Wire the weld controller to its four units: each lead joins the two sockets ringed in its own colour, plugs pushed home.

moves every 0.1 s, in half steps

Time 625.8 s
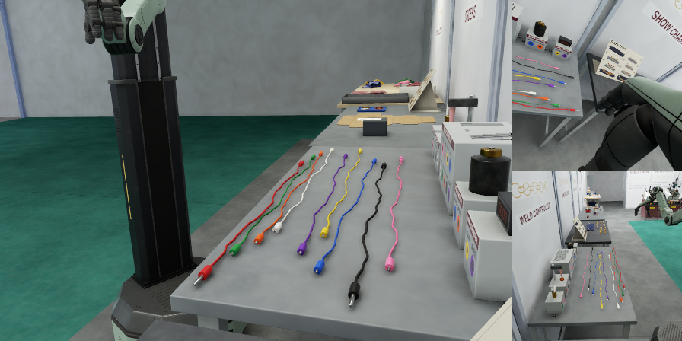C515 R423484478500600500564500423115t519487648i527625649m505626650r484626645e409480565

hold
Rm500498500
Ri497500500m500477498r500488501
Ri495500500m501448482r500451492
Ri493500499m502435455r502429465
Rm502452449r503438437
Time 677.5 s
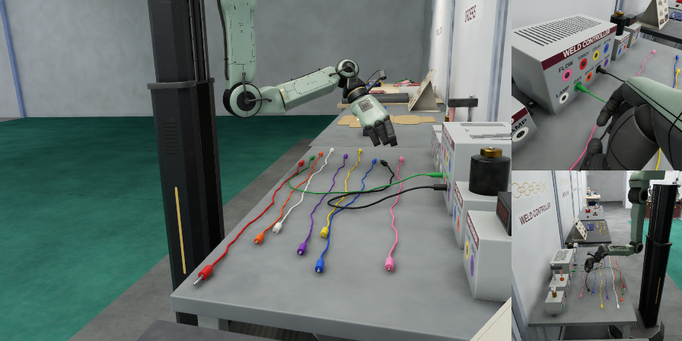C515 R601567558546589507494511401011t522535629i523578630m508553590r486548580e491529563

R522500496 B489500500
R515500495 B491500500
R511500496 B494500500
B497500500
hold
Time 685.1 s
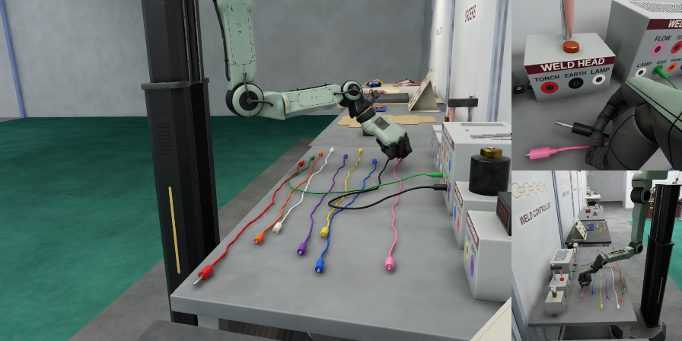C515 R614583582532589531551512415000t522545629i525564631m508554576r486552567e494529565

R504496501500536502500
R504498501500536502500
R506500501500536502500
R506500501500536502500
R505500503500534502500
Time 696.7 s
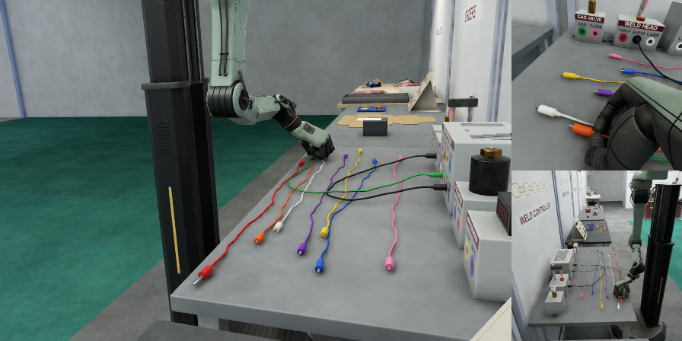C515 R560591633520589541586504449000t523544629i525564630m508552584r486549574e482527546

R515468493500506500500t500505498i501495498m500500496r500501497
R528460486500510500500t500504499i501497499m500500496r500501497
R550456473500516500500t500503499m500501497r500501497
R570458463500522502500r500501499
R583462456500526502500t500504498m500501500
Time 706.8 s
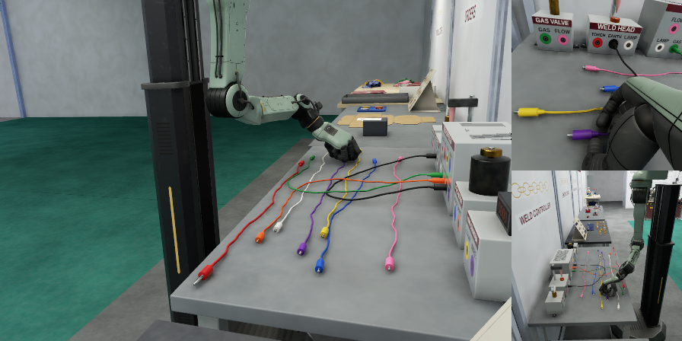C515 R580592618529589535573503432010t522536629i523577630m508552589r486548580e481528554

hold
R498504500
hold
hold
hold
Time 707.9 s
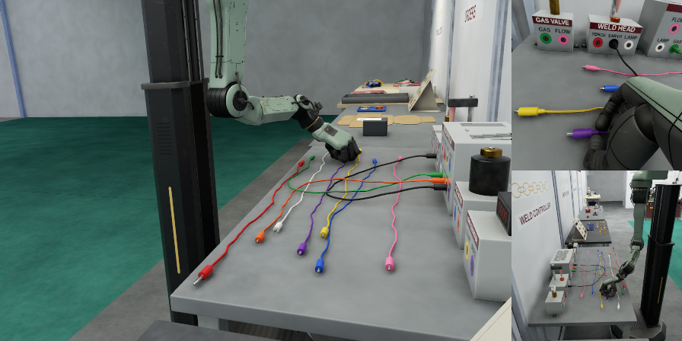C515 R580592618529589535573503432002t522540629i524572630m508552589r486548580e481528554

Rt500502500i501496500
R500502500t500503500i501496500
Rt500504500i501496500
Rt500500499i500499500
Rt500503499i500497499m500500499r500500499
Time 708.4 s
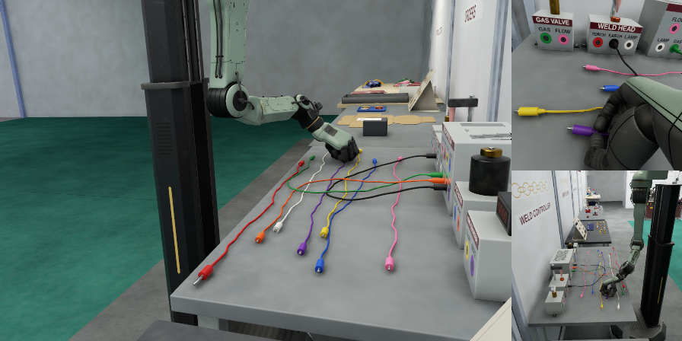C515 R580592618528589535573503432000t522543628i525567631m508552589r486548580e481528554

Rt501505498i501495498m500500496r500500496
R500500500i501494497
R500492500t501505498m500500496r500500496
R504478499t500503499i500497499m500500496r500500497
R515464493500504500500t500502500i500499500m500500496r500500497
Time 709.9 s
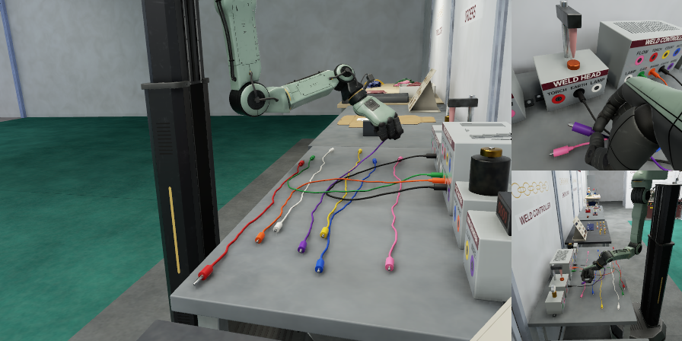C515 R612570591538589525542508410000t522545629i525564631m508553577r486551569e497529567

R500496394500526500500
R488502394500526500500r500500499
R482506395500526500500
R478512396500524500500
R474514397498524500500
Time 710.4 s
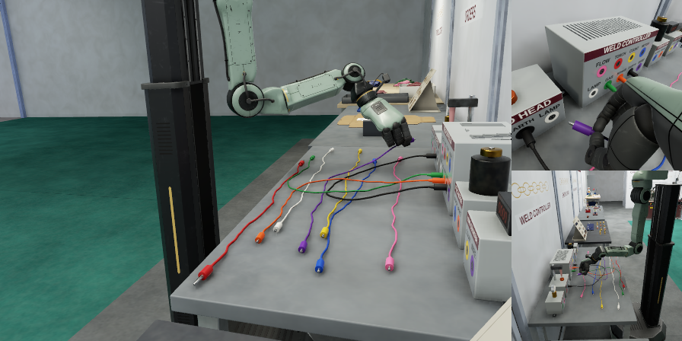C515 R610570559542589516517510402000t522545629i525564631m508554576r486552567e493529565

R473514397500524502500
R471516398500524502500
R469518398500524500500
R467518399500524500500
R467516401500524502500
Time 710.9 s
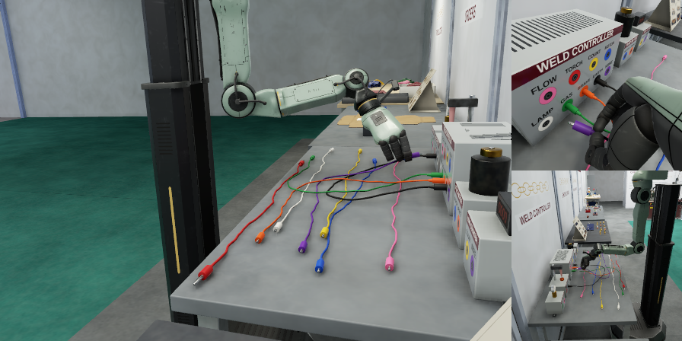C515 R602574531544589509495512401000t522545629i525564631m508554576r486552567e489529565

R469518400500524502500
R471520398498524500500
R471520398498524500500
R473518399500524502500
R477520401500524502500
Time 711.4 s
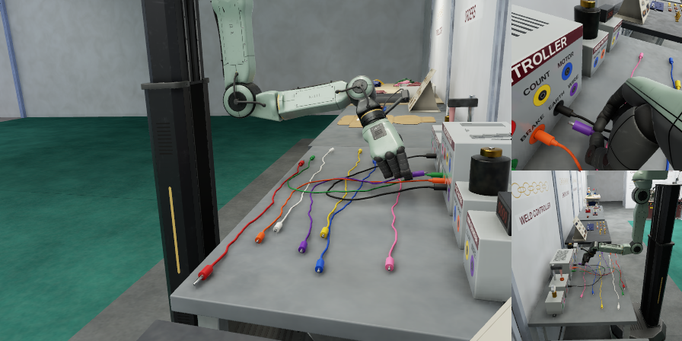C515 R594579503544590501474513404000t522545629i525564631m508554576r486552567e493529564

R490522410500522502500
R501522424500518500500
R513516446500512500500
R520512469
R514506487498502500500
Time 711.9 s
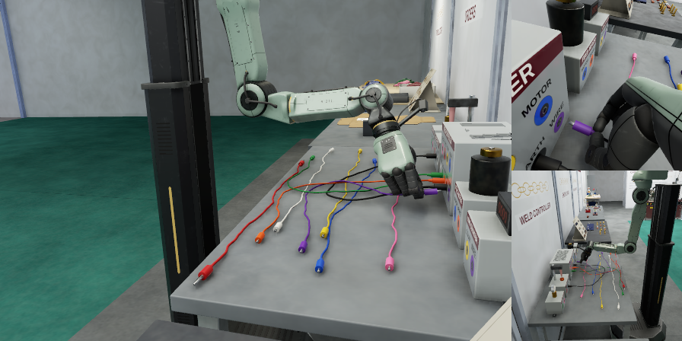C515 R596584485544590496462515409000t522545629i525564631m508554576r486552567e503528558

R504502497498502500500t501505498i501495498
Rt500504499i500497499
Rt500503499m500499502r500499502
Rm500499503r500499503
Rm500499503r500499503
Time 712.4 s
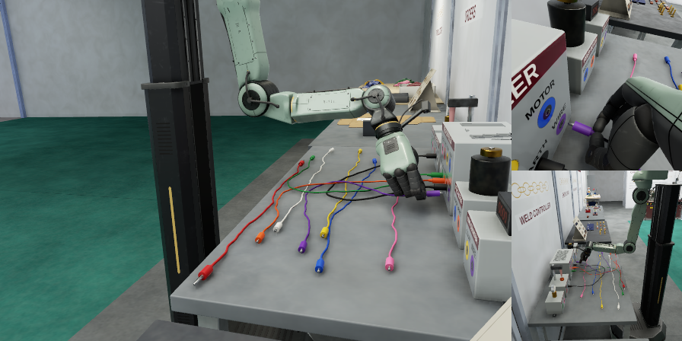C515 R596584484544590495461514409000t522545629i525564631m508553578r486551569e504528558

Rm500500503r500499502
hold
R504500499500498500500t501504498i501497498
R506504499500494500500
R506504499498494500500
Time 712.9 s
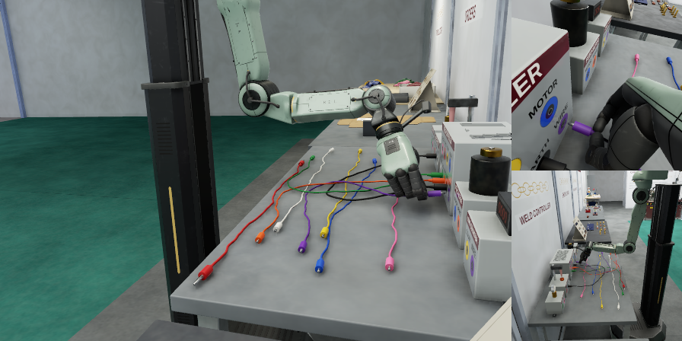C515 R597585484544590496463514408000t522545629i525564631m508553580r486550571e504528558

R506504499498494500500t500504498m500500499
R510502498
R514498497
R512496498
R507494496i500496498
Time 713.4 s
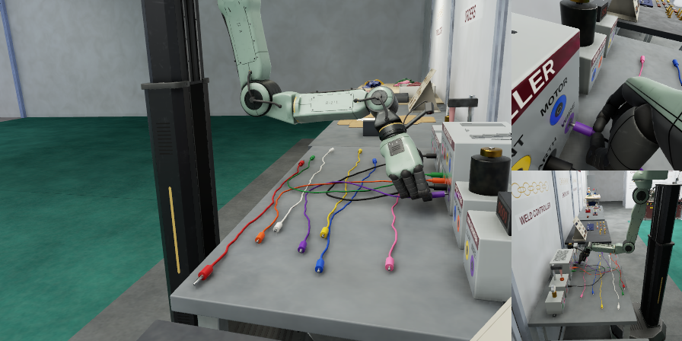C515 R599585484543590496465513407000t521545629i525565631m509553580r486550571e506528557

R507492496t502505498i501495498m500500499r500501499
R510492498i501494497m500500498r500501498
R514492497t502506497m500500497
R518492496t502507497i501493496r500501498
R520492496i502492496m500501498
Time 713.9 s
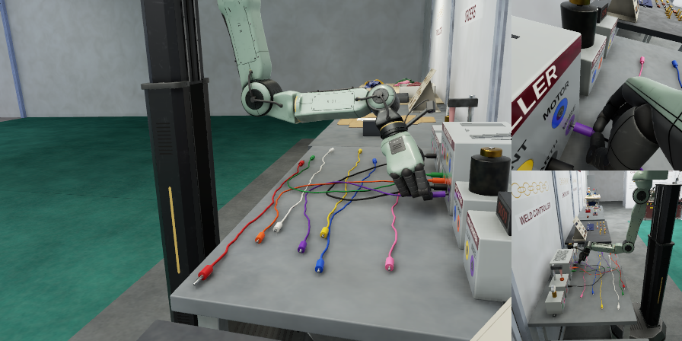C515 R600584483543590496465513407000t521545629i525565631m509553577r486551569e507527556

R522494496
R523494495t502507496r500500499
R522494496
R520494498
R520494500
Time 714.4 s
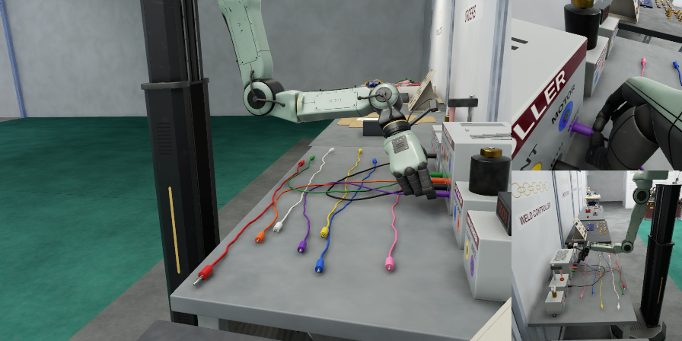C515 R601583483543590496464513408000t522546629i525565632m509554576r486552567e508527556

R514496499
R510498498
hold
R510498500
hold
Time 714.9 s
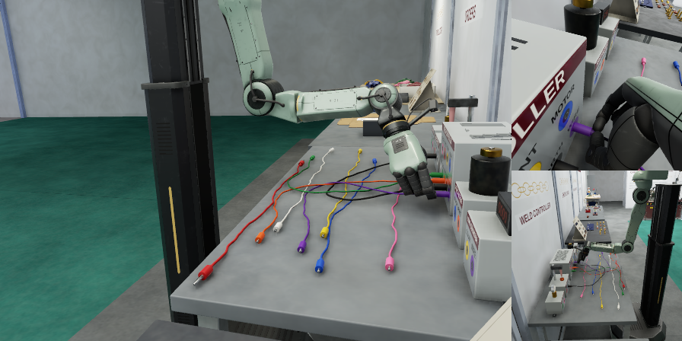C515 R601583483543590496464513407000t522546629i526566632m509554576r486552567e508527556

hold
R506498501t501505497i501493496m500499501r500500501
R500498502t500499499i500500498m500499506r500498505
Rt500492501i499508499m499499507r500497509
R500500502t500490502i499511499m499498510r500499508
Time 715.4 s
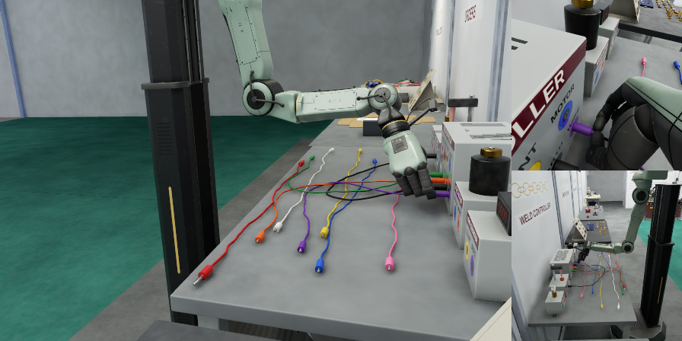C515 R601583483544590496465513407000t522545628i525567631m508553581r486549572e507527556

Rt500491501i498510500m500499509r500499507
Rr500499505
Rm500501503r500499503
hold
hold
R500500498
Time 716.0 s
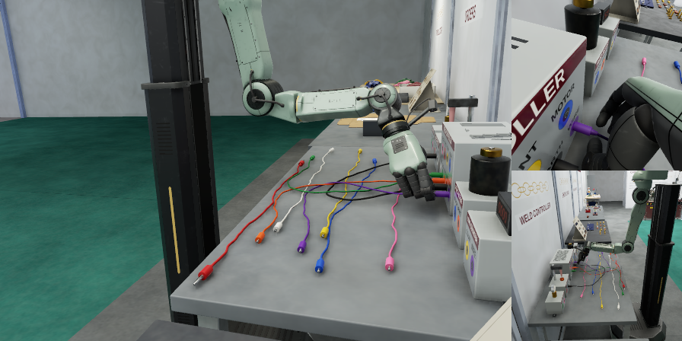C515 R601583483544590496465513407010t522536629i524577631m508552590r486548580e507527556

hold
hold
hold
R491488504
R477476505500504500500
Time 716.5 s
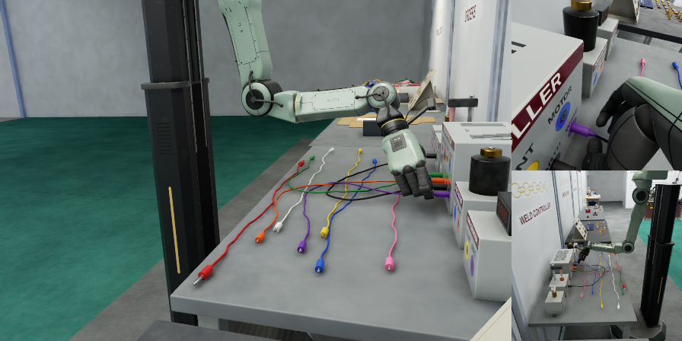C515 R599582483544590496465513407010t522536629i524577631m508553590r486548580e506528557

R456476505500512500500
R438480505498522500500
R425492501498530500500
R420504498498534500500
R418508497496536503500
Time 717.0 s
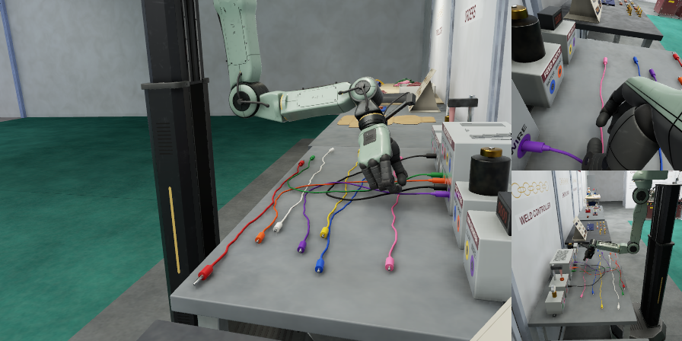C515 R580579483541590484443512419010t522536629i524577631m508553590r486548580e497529561

R416508497496538503500
R414506498496538503500
R410504498498536502500
R408502499498536502500
R408504499496538503500
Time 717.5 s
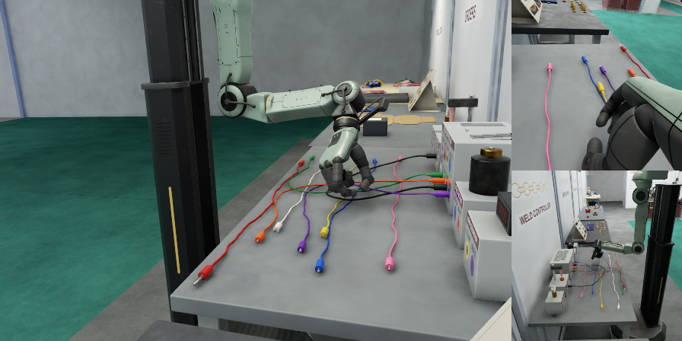C515 R556580482532590469419509443010t522536629i524577631m508553590r486548580e488529567

R409504496496538503500
R409506494497538505500
R411508496497538505500
R413508496497538505500
R414506498499538504500
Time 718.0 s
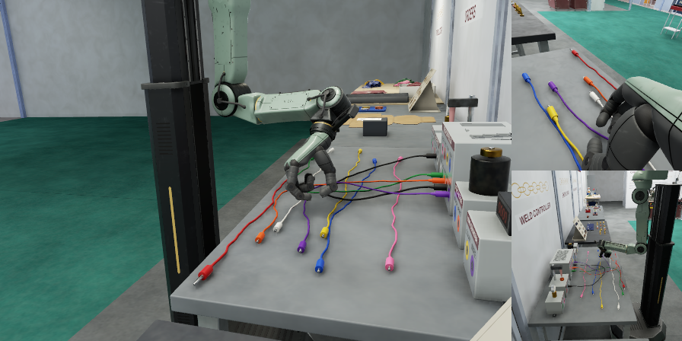C515 R530581481516589458404506474010t522536629i524577631m508553590r486548580e484528571

R414504499499536504500
R418502499499536504500
R428504497499534504500
R447510493498524502500
R467514488498514502500
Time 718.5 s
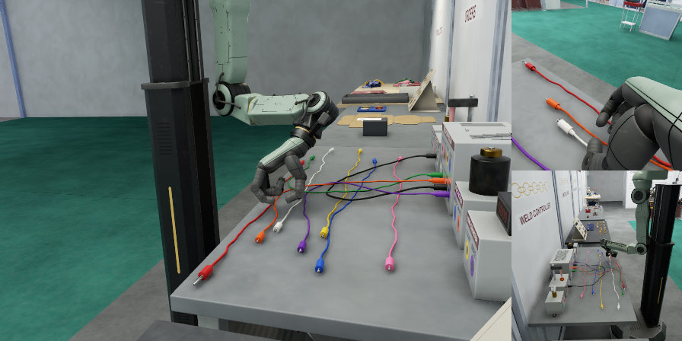C515 R511583480503589455400504502010t522536629i524577631m508553590r486548580e484528573

R484510491498508502500
hold
hold
hold
hold
R500506480500504500500t500498500i500501500
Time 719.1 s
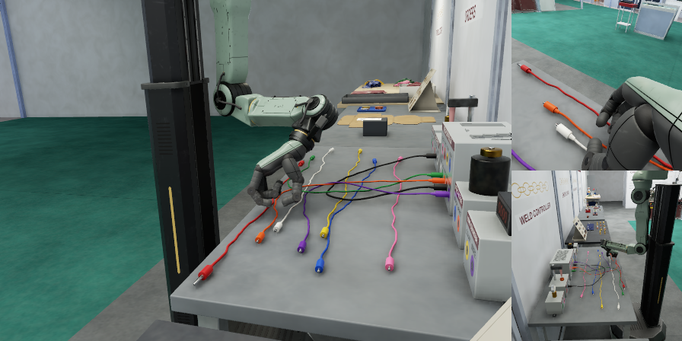C515 R510584479501589454400503504010t522536629i524577631m508553590r486548580e484528573

R498508462500508500500t500495500i499505500
R500506471t500491502i499508500
Rt500490501i499510499
Ri499507500
R498498502500500500500t500496499
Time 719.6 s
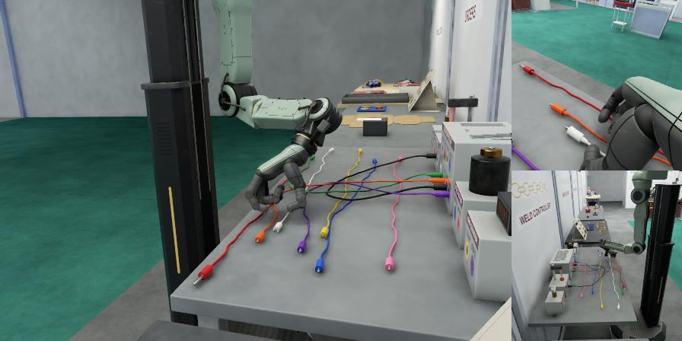C515 R510585474499589454400503508026t522525630i522587630m508553590r486548580e488529569

hold
R501504496t500500499
R501520484500504500500
R499534474500506500500
R500534482500504500500
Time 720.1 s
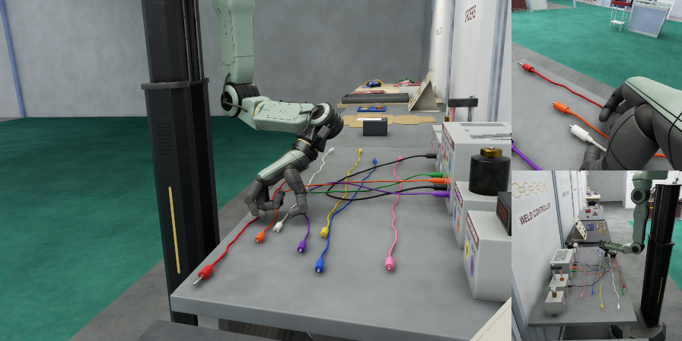C515 R510589470498589454401503510027t522524629i522588631m508553590r486548580e491529566

R501526494
R500514500
hold
R500506502
hold
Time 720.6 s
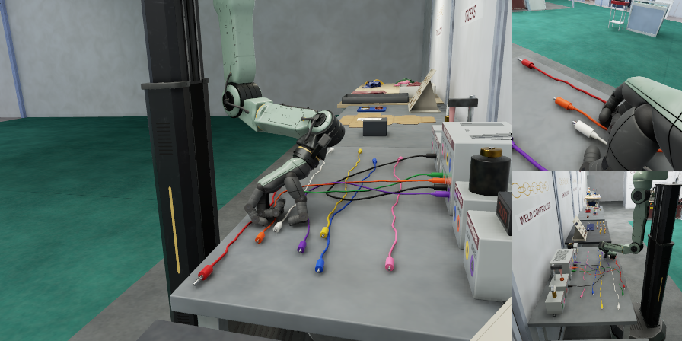C515 R509592470498589454401503511027t522524629i522588630m508553590r486548580e492529564

Rt500502500i500499501
Rt500505500i500496501
Rt500505500
Rt500504500i500496501
Rt500503500i500496501
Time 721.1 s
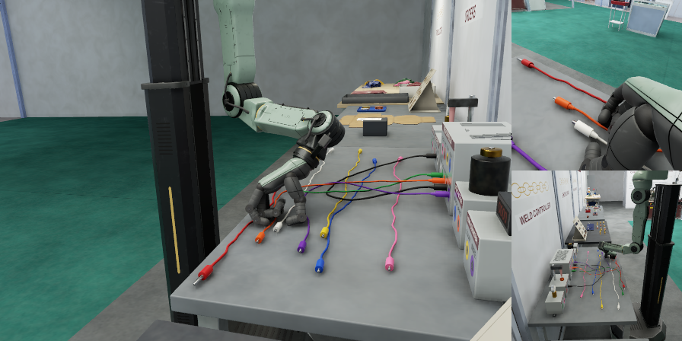C515 R509592470498589454401503511020t522529629i523584629m508553590r486548580e492529565

Ri500496501
Rt500502500i500496501
Rt500502500i500496501
Rt500503500i500496501
Ri500496501
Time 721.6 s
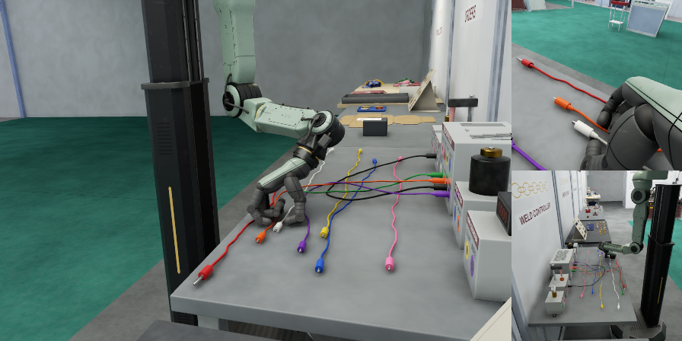C515 R509592470498589454401503511014t523533629i523578630m508553590r486548580e492529565

Rt499503500i500496501
Rt499503500i500496501
Rt500503500i501496501
Rt500503500i500495500
Rt500503500i500495500
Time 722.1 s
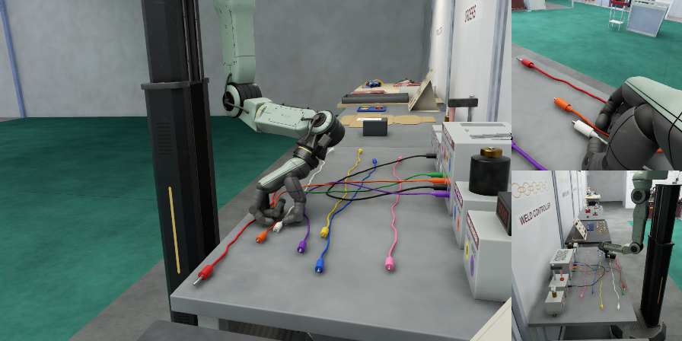C515 R510592470498589454401503511007t522537629i524573630m508553590r486548580e492529565

Rt500503500i500495500
Rt500503500i501496501
Ri501496501
Rt499503500i500496500
Rt499504500i500495500
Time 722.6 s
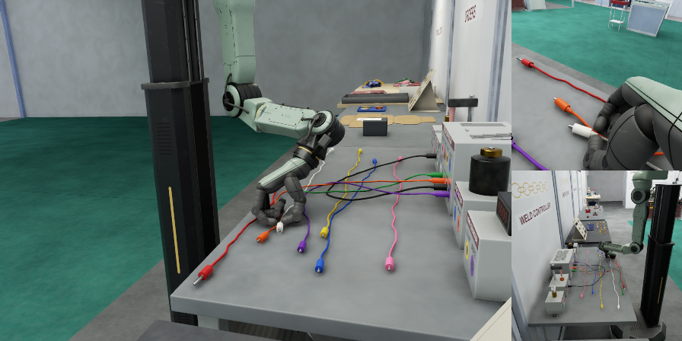C515 R510592470498589454401503511000t523540629i525566631m508553590r486548580e492529565

Rt499499500i500495500
hold
Ri501495499
Rt500502500i500499499
Rt500505499i500497498m500500499r500500499
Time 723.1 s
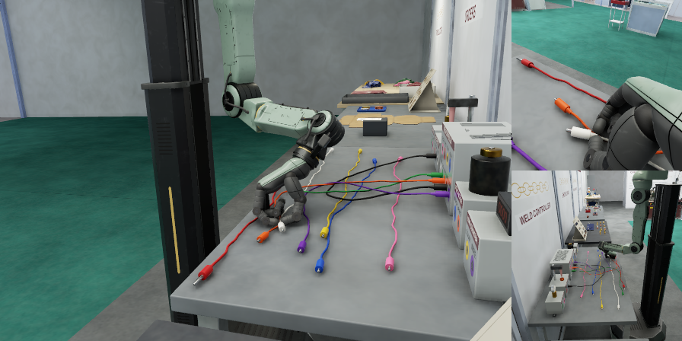C515 R509592470498589454401503511000t522540628i525563631m508553590r486548580e491529565

Rt501507498i501495497m500500496r500500496
Rt501508498i501494497
Rm500500496r500500496
Rm500500496r500500497
Ri501494497m500500496r500500497
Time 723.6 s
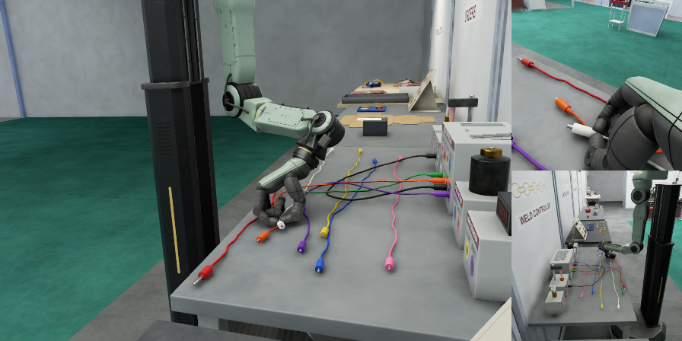C515 R510592470498589454401503511000t523543628i525563631m508553585r486548575e492529565

Rm500500496r500501497
Rm500500496r500501497
R500502500
R502494500m500500497r500501497
R506480499500498500500m500500497r500501497
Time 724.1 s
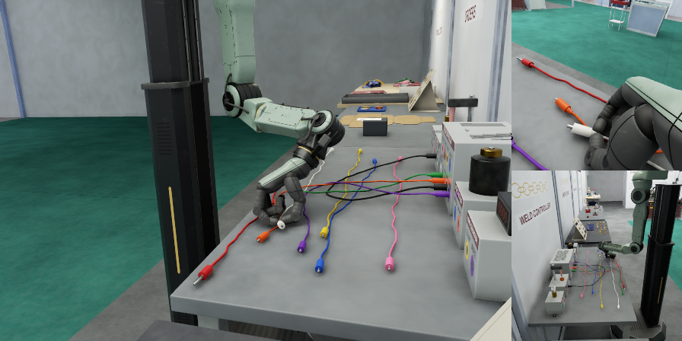C515 R510592470498589454401503511000t522543628i525563631m508553579r486550570e492529565

R520466498500494500500m500501497
R536458495500490500500t500503499i501496498r500502499
R559456490500484498500i501497498m500500501r500501501
R583456487502478498500m500500503r500500502
R597462486502476498500r500499503
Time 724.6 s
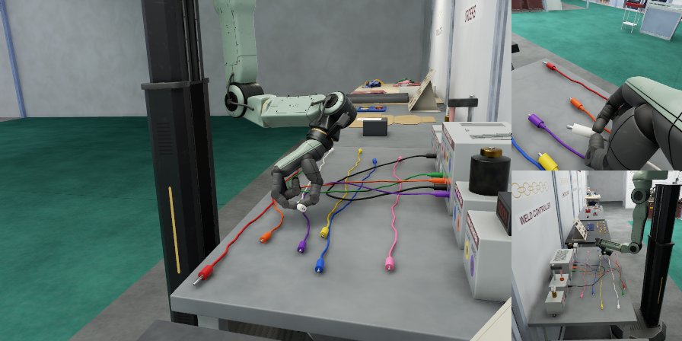C515 R523581468504589455400504498000t522543629i525563631m508553578r486551569e494529562

R601470487502474498500i500496498m500500502
R602474491502474498500t500504498r500499500
R603474495502472498500t501505498i501495497m500500499r500500498
R602474499501472496500i501494497m500500498r500501497
R601476505501472496500t501506497m500501497
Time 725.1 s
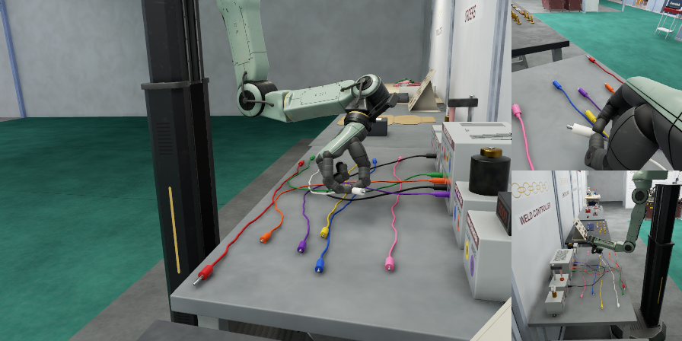C515 R552573466517589458404506474000t522543629i525563631m508553578r486551569e504528555

R600478518502472498500t501505498
R597482533502472498500t500506497
R590490551501470496500i501494496m500500499
R581498565503470495500t501507497r500500499
R569508578504470497500
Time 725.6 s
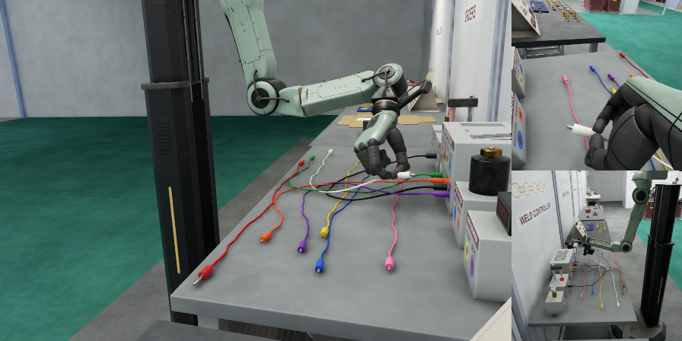C515 R578570477529590466414508449000t522543629i525562631m508554576r486551568e510527555

R560514583502472498500
R551520589502472498500
R544522593504472497500
R538524596504472497500
R536524597504474497500
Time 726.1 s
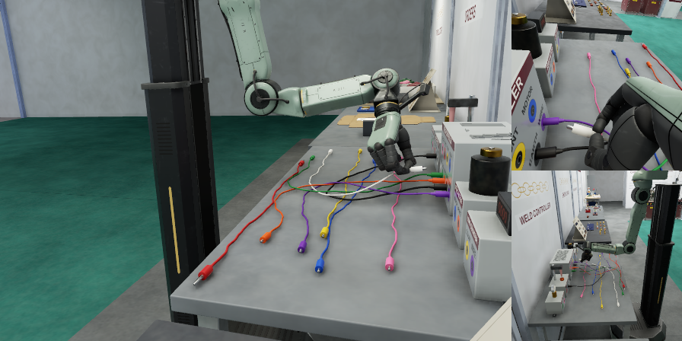C515 R593575502537589476431510429000t522543629i525562631m508554576r486551567e507528561

R536524597504474499500
R536524597504472499500
R538522596506472499500
R542520593506472499500
R547520578504474499500
